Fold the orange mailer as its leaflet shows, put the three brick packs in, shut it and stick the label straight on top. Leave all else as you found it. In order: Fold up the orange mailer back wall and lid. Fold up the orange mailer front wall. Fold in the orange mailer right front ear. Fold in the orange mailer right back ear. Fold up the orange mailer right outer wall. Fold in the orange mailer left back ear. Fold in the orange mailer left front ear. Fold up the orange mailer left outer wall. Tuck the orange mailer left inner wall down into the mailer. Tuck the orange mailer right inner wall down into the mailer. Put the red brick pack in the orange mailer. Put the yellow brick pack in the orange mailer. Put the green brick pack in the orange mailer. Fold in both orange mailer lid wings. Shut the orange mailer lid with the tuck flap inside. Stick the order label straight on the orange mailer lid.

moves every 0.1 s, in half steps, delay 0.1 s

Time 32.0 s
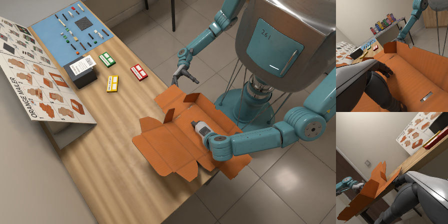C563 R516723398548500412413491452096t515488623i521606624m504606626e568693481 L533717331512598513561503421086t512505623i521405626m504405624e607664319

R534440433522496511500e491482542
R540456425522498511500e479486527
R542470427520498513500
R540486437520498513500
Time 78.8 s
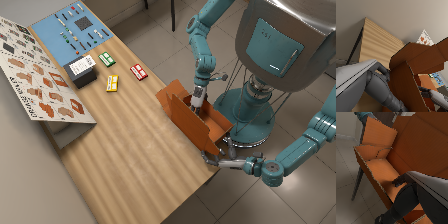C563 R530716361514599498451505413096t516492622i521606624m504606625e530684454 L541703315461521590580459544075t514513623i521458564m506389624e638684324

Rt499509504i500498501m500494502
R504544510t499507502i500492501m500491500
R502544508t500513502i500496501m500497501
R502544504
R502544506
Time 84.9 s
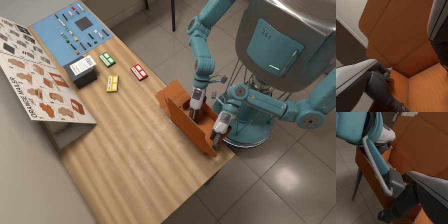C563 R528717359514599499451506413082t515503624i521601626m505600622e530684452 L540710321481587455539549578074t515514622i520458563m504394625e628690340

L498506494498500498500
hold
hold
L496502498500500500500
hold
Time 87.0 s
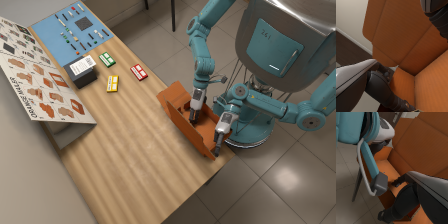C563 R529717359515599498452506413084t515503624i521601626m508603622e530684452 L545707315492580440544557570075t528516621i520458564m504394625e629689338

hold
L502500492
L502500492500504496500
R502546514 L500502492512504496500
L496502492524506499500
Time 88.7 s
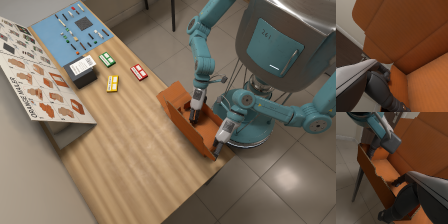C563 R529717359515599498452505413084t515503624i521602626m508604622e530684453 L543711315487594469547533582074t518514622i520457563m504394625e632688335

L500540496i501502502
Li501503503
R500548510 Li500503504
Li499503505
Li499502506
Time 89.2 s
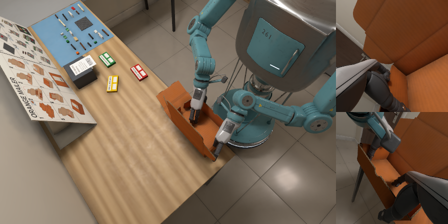C563 R529717359514599497452505413084t515504624i521602626m508605622e530684453 L543711314486594469547534582074t517515622i521459562m504394625e632689335

hold
hold
L502544498
L502548496
L502548496500502492500
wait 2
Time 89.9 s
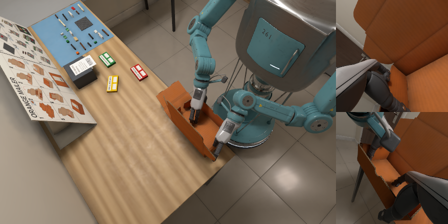C563 R529717359514599497451505413084t515504624i521602626m508605622e531684453 L543711315485594470547534581073t517515622i521459562m504394625e632689335

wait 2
L502534498
L502520498
L502506496
L500496496
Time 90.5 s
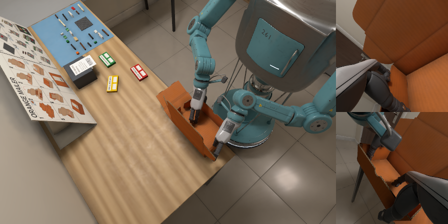C563 R529717359514599497452505413084t515504624i521601626m508604622e530684453 L544710315487595470548532582072t517514622i520460565m504394625e632689335

L500494494i500497498
hold
hold
Li500500499
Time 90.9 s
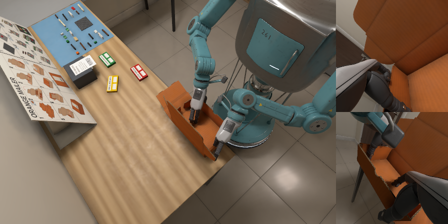C563 R529717359514599497452505413084t515504624i521601626m508604622e531684453 L544709315488594470548532582074t518514622i520457563m504394625e632689335

L496502496i500501500
hold
L498502498500500500500
hold
hold
L496504496
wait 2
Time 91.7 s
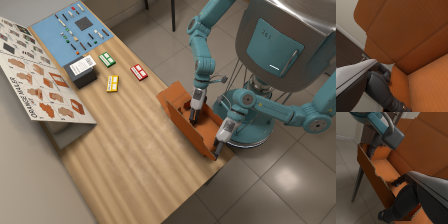C563 R529717359514599497452505413084t515504624i521601626m508604622e531684453 L544709315488594469547533582073t518514622i520458563m504394625e632689335

L498500496
L496500496500504498500
L496500496
hold
hold
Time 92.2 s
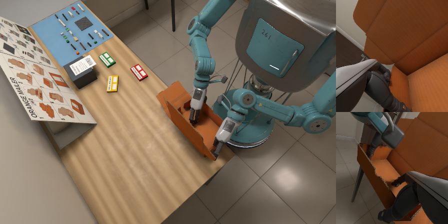C563 R529717359514599497452505413084t515504624i521601626m508604622e531684453 L544709315488594469549532581073t518514622i520458563m504394625e632688335

L494502498488498504500
L490504502476496507500
L490506502472496509500
L492506500472498507500
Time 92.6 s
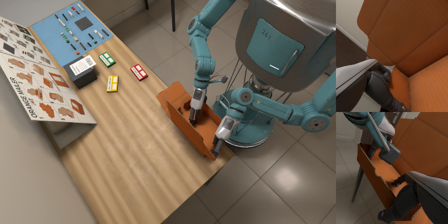C563 R529717359514599497452505413084t515504624i521601626m508604622e531684453 L543709315485589456545546577074t516514622i520458563m504394625e631689337

L500502494476498499500
L506498488480500493500
L509498480484500490500
L511496476486500488500
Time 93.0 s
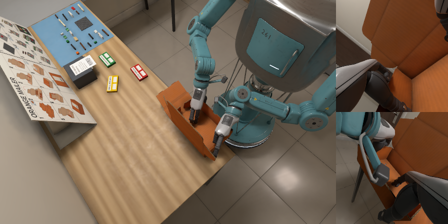C563 R529717359514599497452505413084t515504624i521601626m508604622e531684453 L543708315486582445545555571075t521516622i520458563m504394625e631689337

L513494476486502490500
L513494476488502490500
L509496480
hold
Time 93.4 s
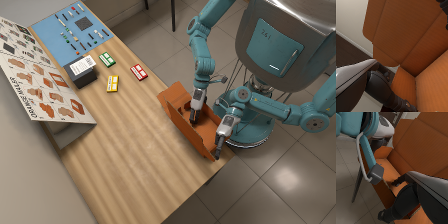C563 R529717359515599497452505412085t515504624i521602626m509606622e531684453 L545707312491579439548557567076t530517621i520458563m504394625e631689336

L504498488496502496500
hold
hold
L500504490502490494500
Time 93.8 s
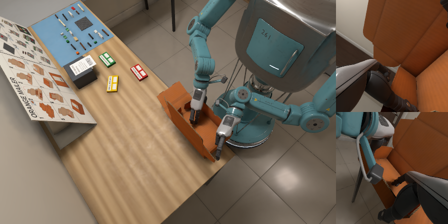C563 R529717359515599497452505412085t515504624i521602626m509606622e531684453 L546706312491578438547558566076t531517621i520458563m504394625e631689336

L496506492504478494500e464496515
L494508494504474492500
L494508494506476492500
L498512496510488488500
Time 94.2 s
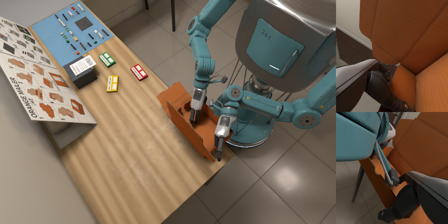C563 R529717358515599497452505412085t515504624i521602626m509606622e531684453 L545707312503580440537554575075t523516621i520458563m504394625e625688339

L500518498514500484500
L502522498519504483500
L502524498519506483500
L504528498519508483500i500500501
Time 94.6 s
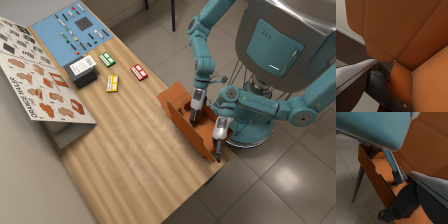C563 R529717359515599497452505412085t515504624i521602626m509606622e531684453 L546710312512585449539543581072t521513622i520458562m504394625e621688342

Rt500494500i500499500m495495504 L504534498519508483500i500501503
L504534498512504484500i500502504
Rt500495500i500494500m497488504 L504534498i500502506
R498548514i500494499m496486504 Li500502506
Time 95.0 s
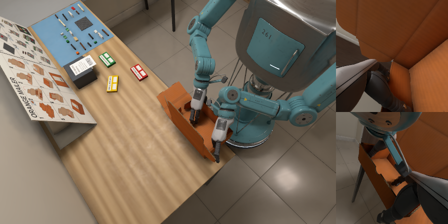C563 R529717359515599497452505412090t515499624i521601626m509607622e531684453 L546710313515589457544533583072t520513622i521458562m504394625e620687341

Ri500494499m495484505
Rm494483505
Rm494481506
Rt500497500i500503501m493482506 L504530494502502492500
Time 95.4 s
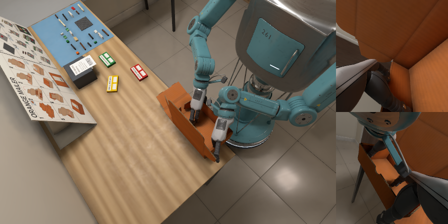C563 R529717359515599497452504412087t515498624i521594625m510606622e530684453 L546710313515589457544533583072t519513622i521460564m504394625e620687341

Rt500492499i500507501m493487507 L500514494508504504500
R502546516t501491498i500508500m492489506 L496494494514504516500
R503528518t501493498i500507498m491490506 L494480494515504524500i500498498
R503506518t500496499m491490505 L490470496513504528500i500497495
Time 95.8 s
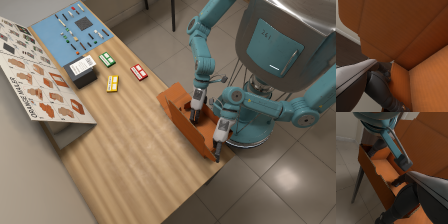C563 R530716359515599497452505412096t515489623i521603625m507606626e530684453 L545708313503593463542532585072t516514622i521459566m504394625e624689340

R500486516t500499500i500503499m491488504 L492476504507510526500i500498496e530504485
R500472508m493488502 L496484510499518520500i500500499
R500474500506502492500m498498500 L500494510496514512500i500501501
Rm504508497
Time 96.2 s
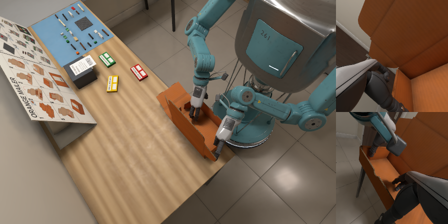C563 R530711361519598504452513413096t515488623i522606624m498596629e528682450 L543704314486593466544537582072t514513622i521458563m504394625e630690338

R500500502502500498500m506510496
hold
R500502500
R500500500m501502500 L500500500
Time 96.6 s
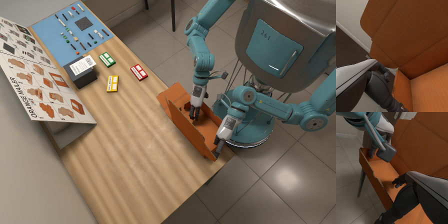C563 R530711361520598505452514413096t515488623i521606624m504605625e528682450 L543705314486593465544537581072t514513622i521458563m504394625e631690338

hold
hold
R500466498486500498500 L504498510494510508500
R498434498474500493500 L505496520488522514500
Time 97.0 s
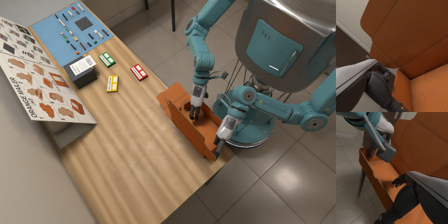C563 R530708360520598501452511413096t515488623i521606624m504607626e528682450 L543704315483592464546540580072t514513622i521458563m504394625e632690337

R492428502478500485500 L505498522488528516500
R482438507485500478500 L501500520490528514500
R474446509489500476500 L498502516494532508500
R472454513489500476500 L496502516498534502500
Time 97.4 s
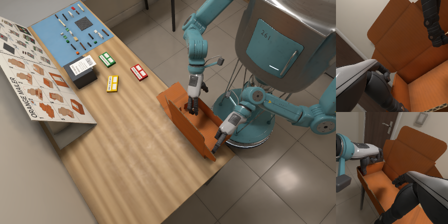C563 R527694361534593488453506412096t515488623i521606624m504607626e524679454 L543703319467587463557550565072t513513622i521458563m504394625e643690333

R469466517489502476500 L496502514500534500500
R465478523487504478500 L496502514500536500500e529478457
R455486533483504479500 L494504512500536500500e525474453
R443492546483506481500 L494504510502534500500
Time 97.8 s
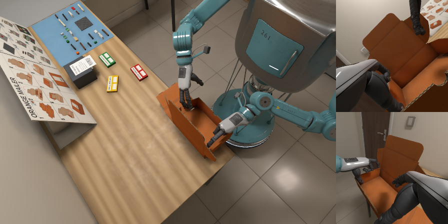C563 R520687366548585478452504412096t515488623i521606624m504607626e523678461 L542704323458586472572550547072t513513622i521458563m504394625e649686325

R432494556482508483500 L492504510502534494500
R426494562480508483500 L490504510502532490500
R426496560480506483500 L488508508504530486500
R432498554480506483500 L488512510507530482500
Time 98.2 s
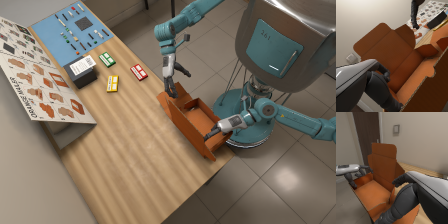C563 R507685376556575465448499415096t515488623i521606624m504607626e524677471 L540705325458589482583546532072t513513622i521458563m504394625e650681318

R445502538480508483500 L488514508505530480500
R457504525483508481500 L488516508505530482500
R470508511483504481500 L488520506505530482500
R476514503481504481500 L490520506505530480500
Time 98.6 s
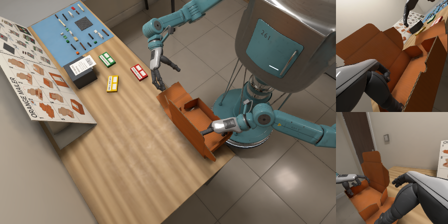C563 R496685383563562453443494418096t515488623i521606624m504607626e526678477 L537708327468594494594533513072t513513622i521458563m504394625e645674310

R478522499481504481500 L490520506505528478500
R478526499483504481500 L492520506503524476500
R478532497483504481500 L492522508499522474500
R478538495481504481500 L494522508499522474500
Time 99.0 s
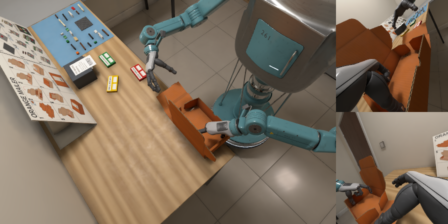C563 R491689383569545443440491420096t515488623i521606624m504607626e528681473 L536713328483599500598517495072t513513622i521458563m504394625e638666304

R480544493481504481500 L498524502499518478500
R482548491483504481500 L502526498498512484500e474484497
R482550491482504483500 L504530498500506492500
R484550490484504484500 L504532500
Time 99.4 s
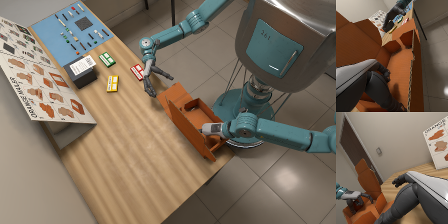C563 R487698381572526436437489424096t515488623i521606624m504607626e530683465 L536718329497600500599503483072t514513622i521458563m504394625e630661303

R490534492490504490500 L508530502
L508530502500500496500
R498504498500500500500
hold
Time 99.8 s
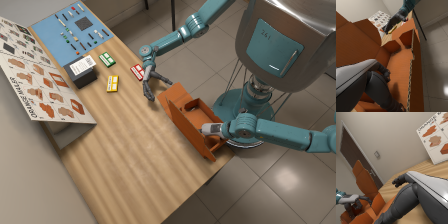C563 R486703380572517433434487426096t515488623i521606624m504607626e529683458 L536718329497600500598503483072t513514622i521458563m504395624e629661303

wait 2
R498500500
hold
Ri500495502
Ri500489502
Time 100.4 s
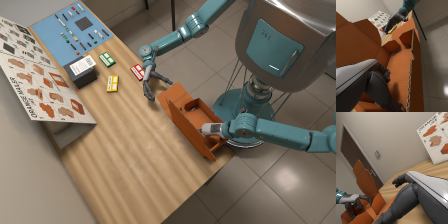C563 R486703380573517433435487425096t515488623i521606624m504607626e529683458 L536718329497600500598503483072t513514622i521458563m504395624e629661303

Ri500479504
Ri502479503
Ri502479501
Ri501479499
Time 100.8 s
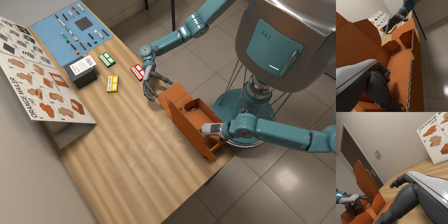C563 R486703380573517433435487425092t515488623i523583628m504607626e529683458 L536718329497600500598503483072t513514622i521458563m504395624e629661303

Ri500479497
Ri499480495
Ri498481493
Ri497482492
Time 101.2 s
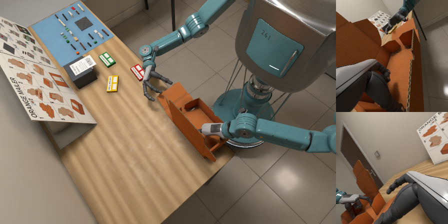C563 R486703380573517433435487425080t515488623i523559625m504607626e529683458 L536718329497600500598503483072t513514622i521458563m504395624e629661303

Ri498486492
Ri499490493
Ri499494494
Ri499496495
